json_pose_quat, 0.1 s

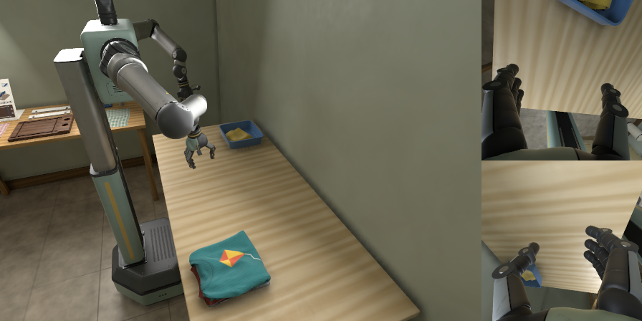R 315 -237 191, 17 13 -98, -98 2 -17, 74, tips 0 -47 145, 23 46 147, 0 45 147, -23 45 147. L 368 240 209, 15 -17 -97, 25 -95 21, 126, tips 0 76 145, 23 -74 146, 0 -74 146, -23 -74 147. Base. Camera 128 -1261 897, 28 77 -57, 94 -34 0
{"right": {"position": [0.315, -0.237, 0.191], "rotation": [0.110, -0.700, 0.706, -0.013], "gripper": 0.074, "thumb": [0.000, -0.047, 0.145], "index": [0.023, 0.046, 0.147], "middle": [0.000, 0.045, 0.147], "ring": [-0.023, 0.045, 0.147]}, "left": {"position": [0.368, 0.240, 0.209], "rotation": [0.097, 0.984, 0.132, 0.064], "gripper": 0.126, "thumb": [0.000, 0.076, 0.145], "index": [0.023, -0.074, 0.146], "middle": [0.000, -0.074, 0.146], "ring": [-0.023, -0.074, 0.147]}, "base": [0.000, 0.000, 0.000]}

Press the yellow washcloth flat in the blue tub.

{"right": {"position": [0.315, -0.237, 0.193], "gripper": 0.083, "thumb": [0.000, -0.052, 0.145], "index": [0.023, 0.051, 0.147], "middle": [0.000, 0.051, 0.147], "ring": [-0.023, 0.051, 0.147]}, "left": {"position": [0.355, 0.240, 0.212], "rotation": [0.096, 0.984, 0.136, 0.064], "index": [0.023, -0.073, 0.147], "ring": [-0.023, -0.073, 0.147]}}
